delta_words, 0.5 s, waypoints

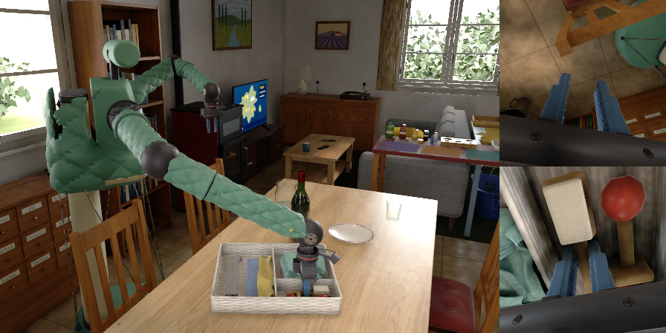R 181 785 1163, 0 100 0, -2 0 -100, 15. L -201 478 2191, 0 100 0, -85 0 -52, 29. Base. Camera 811, 0 30 95, 100 0 0

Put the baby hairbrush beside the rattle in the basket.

R down 5 close 6 L right 1 tipaway 0 B500500500
